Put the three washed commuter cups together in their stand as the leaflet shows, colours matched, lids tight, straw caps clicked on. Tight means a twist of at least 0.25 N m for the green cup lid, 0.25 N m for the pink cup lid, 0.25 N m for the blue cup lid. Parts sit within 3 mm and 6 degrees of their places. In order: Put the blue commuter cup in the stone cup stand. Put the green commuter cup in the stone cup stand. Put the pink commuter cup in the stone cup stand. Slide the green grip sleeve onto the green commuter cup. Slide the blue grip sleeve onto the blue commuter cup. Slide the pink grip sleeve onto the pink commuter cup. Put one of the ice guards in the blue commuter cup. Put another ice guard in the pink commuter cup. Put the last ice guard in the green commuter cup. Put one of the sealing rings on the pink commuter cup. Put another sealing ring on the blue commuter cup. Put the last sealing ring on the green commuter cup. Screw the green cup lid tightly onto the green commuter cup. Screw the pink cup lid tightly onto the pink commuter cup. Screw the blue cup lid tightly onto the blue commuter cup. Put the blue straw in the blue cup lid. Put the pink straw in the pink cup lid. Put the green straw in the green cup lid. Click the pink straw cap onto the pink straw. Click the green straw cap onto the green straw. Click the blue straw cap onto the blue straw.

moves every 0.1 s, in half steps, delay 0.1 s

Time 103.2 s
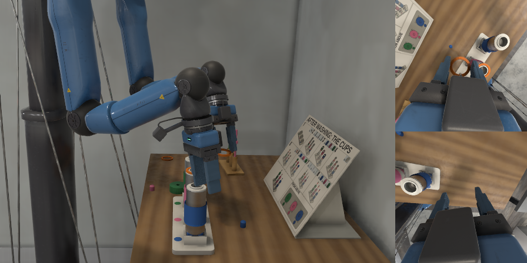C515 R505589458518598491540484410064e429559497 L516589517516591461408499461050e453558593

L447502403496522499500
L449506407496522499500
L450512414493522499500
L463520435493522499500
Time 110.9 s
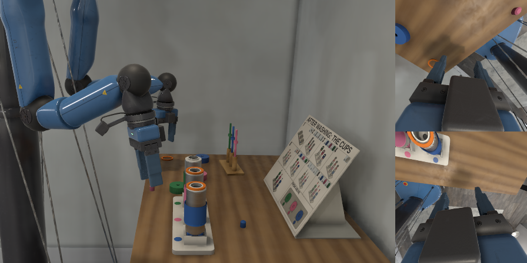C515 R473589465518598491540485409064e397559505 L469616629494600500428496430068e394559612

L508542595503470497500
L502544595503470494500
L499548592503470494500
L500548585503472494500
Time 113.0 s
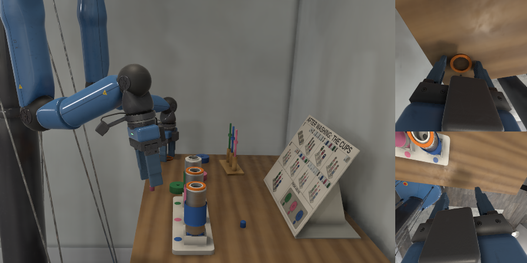C515 R473589465518598491539484409064e397559505 L470644661500600500462500408068e409560616

hold
hold
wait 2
L500498500
L500486500
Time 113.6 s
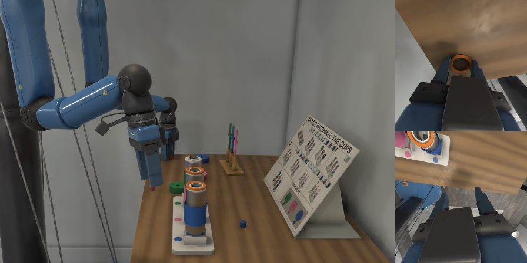C515 R473589465518598491539484409064e397559505 L470644661500600500462500408050e409560616

L500472500
L500462500
L499460499
L499474499
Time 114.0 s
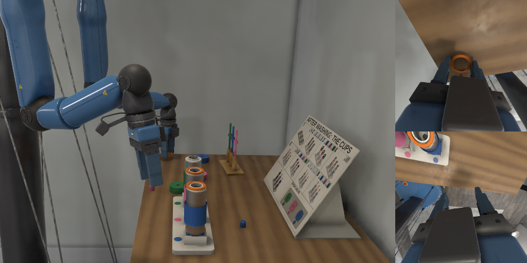C515 R473589465518598491539484409064e397559505 L470637661500600500462500408050e407560615

hold
hold
L501500501
hold
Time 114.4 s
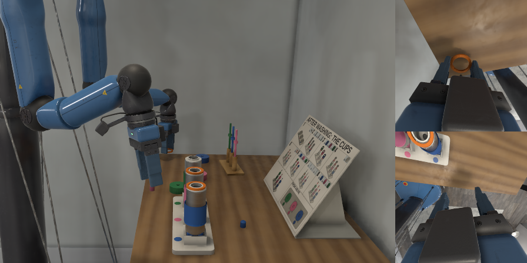C515 R473589465518598491539484409064e397559505 L470635661500600500462500408050e407560615

hold
L499498501
hold
hold
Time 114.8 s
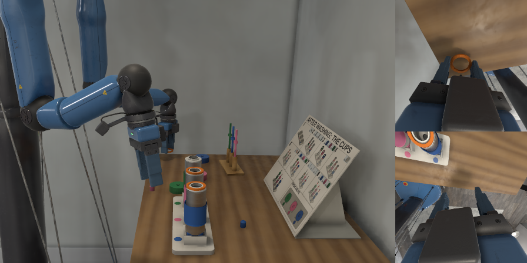C515 R473589465518598491539484409064e397559505 L470635661500600500462500408050e407560615

hold
L504490476
L511480449
L518470428
L521464414
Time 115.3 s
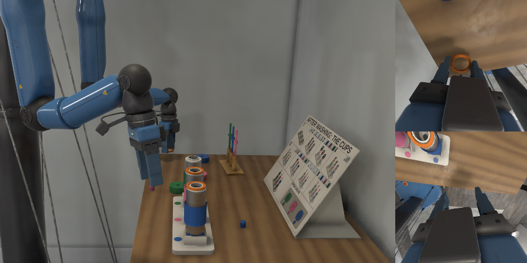C515 R473589465518598491539484409064e397559505 L471632654500600501462500408050e403560613

L522462407
L523462405
L523462405
L523462405
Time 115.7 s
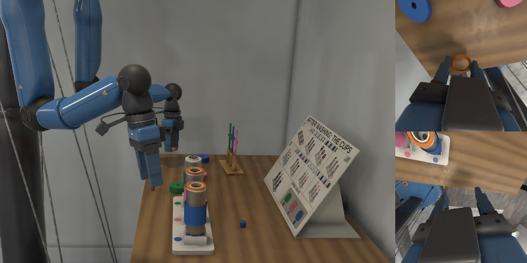C515 R473589465518598491539484409064e397559505 L476624633500600501462501408050e399559613

L523462405
L525462404499498501500
L525460404
L525460404
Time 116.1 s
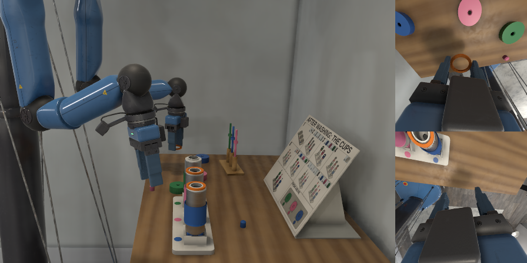C515 R473589465518598491539484409064e397559505 L481615612499600501462501407050e403560616

L525460404
L525460404
L525460404
L525462404
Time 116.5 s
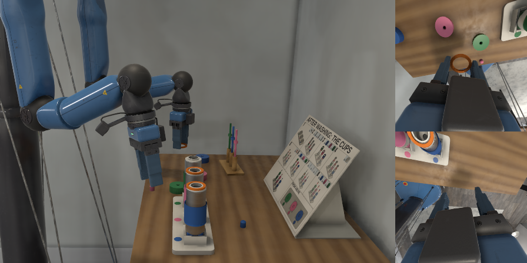C515 R473589465518598491539484409064e397559505 L487606591500600501462501407050e413560613

L525462404
L525464404
L525464401
L526466402
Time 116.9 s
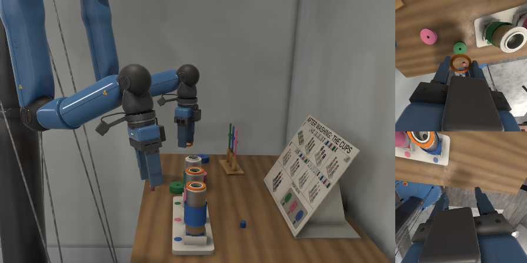C515 R473589465518598491539484409064e397559505 L492598569499600501462501407050e426557605

L525472407499500501500
L521482414
L515502436
L510518462
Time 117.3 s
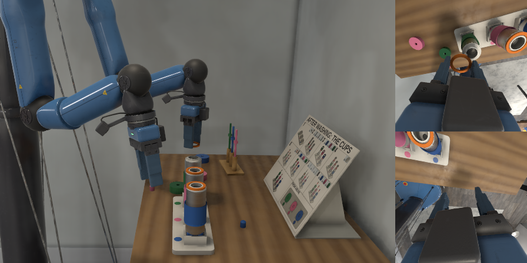C515 R473589465518598491539484409064e397559505 L497594549499600501462500407050e435553594

L504514484
hold
L499500501
hold
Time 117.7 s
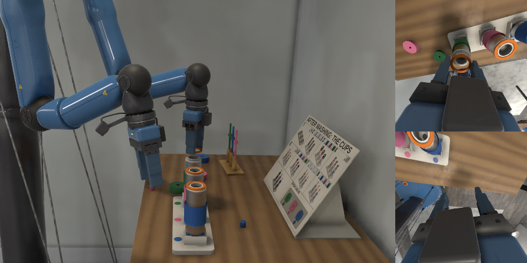C515 R473589465518598491540484409064e397559505 L498596546499600500462500407050e436552593

L500502500
L500510500
L497518500
L497520500497500500500
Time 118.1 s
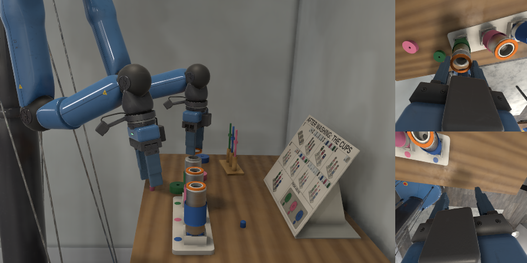C515 R473589465518598491539485409064e397559505 L498598546499600500462500407050e436553594

L499520501
L500518503
L499514501
L500508500
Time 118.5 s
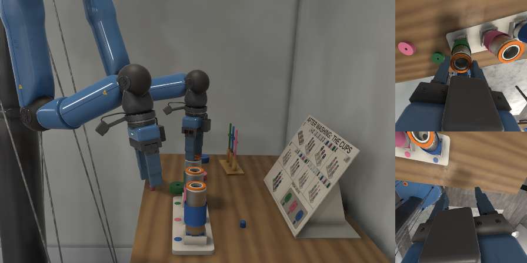C515 R473589465518598491539484409064e397559505 L497602546499600499462499407050e435553595

hold
L500502500
hold
L500502500501500501515
L500502500501500501514
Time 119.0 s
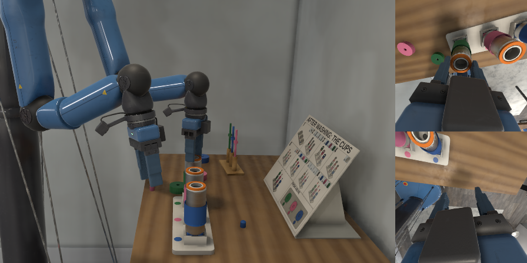C515 R473589465518598491539484409064e397559505 L497602546499600499462499407050e435553594

hold
hold
hold
hold
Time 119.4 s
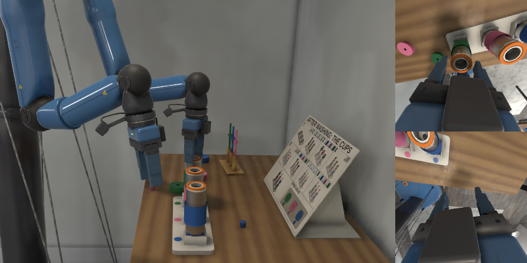C515 R473589465518598491540485409064e397559505 L497603546498600500462499407064e435553594

R499500504500498500513 L499494501
R497508525499494501500 L500472508499496499500
R497516551499488504500 L503454520499494499500
R498522574499482504500 L505464552500490500500
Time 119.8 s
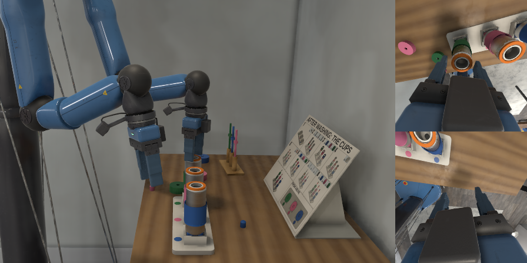C515 R473590469517598491543485411064e394560506 L498599547499600499464499407064e435553595

R496526589499478504500 L508482586500486500500
R494530598500478506500 L509500602500486500500
R494530600500476506500 L509514605500486500500
R495532599500476506500 L508524603503486500500
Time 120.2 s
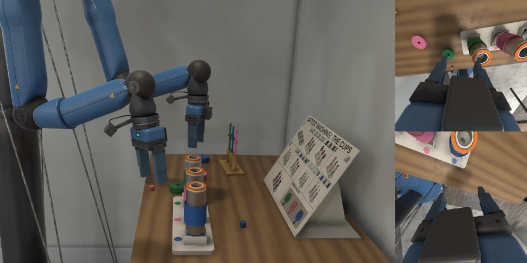C515 R472596489514599492557486419077e388560509 L499596566499600498473498404064e430556604

R496532598500476506500 L509528599503488500500
R496532598500474506500 L510530598501488499500
R496532600500474506500 L509532599501486499500
R496532600500476506500 L508530595503488500500
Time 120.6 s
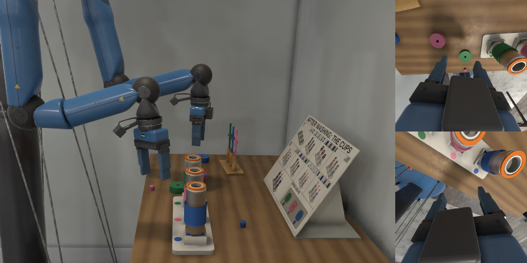C515 R471603508511599493571487430077e386560509 L501601585499600499482499402064e427558609

R498530602501476504500 L506526588503488500500
R499530600503476506500 L506522571501490499500
R501532599503474506500 L505516549501494499500
R503532599503474506500 L503508525
